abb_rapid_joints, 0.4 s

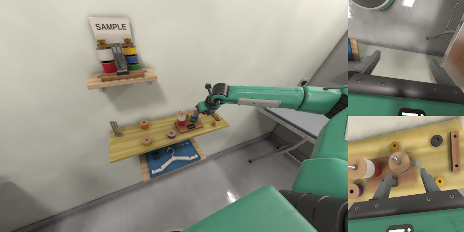R joints 118 71 -122 119 -108 61 53, 585 -377 97, 50 0 -86, -1 -100 -1, 62. L joints 1 87 23 130 103 -110 41, 365 437 175, 0 0 -100, 0 100 0, 110. Torso joints 588. Base. Head -21 38. Camera 134 -31 511, 73 -29 -62, -36 -93 0
T_ROB_R: MoveAbsJ [118.5,71.0,-121.6,118.8,-108.0,61.4,53.2], vmax, fine, tool0;
T_ROB_R: g_MoveTo 62.4;
T_ROB_L: MoveAbsJ [0.6,86.8,22.8,129.5,102.9,-109.9,41.2], vmax, fine, tool0;
T_ROB_L: g_MoveTo 110.0;
Set_torso [588.0];
Set_base [0.0,0.0,0.0];
Set_head [-21.3,38.2];

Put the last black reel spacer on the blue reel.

T_ROB_R: MoveAbsJ [118.2,73.1,-122.3,109.0,-103.4,58.7,42.3], vmax, fine, tool0;
T_ROB_L: MoveAbsJ [0.6,87.2,22.7,129.4,103.1,-109.7,41.1], vmax, fine, tool0;
Set_torso [586.9];
Set_base [0.0,0.2,0.0];
Set_head [-21.2,38.2];
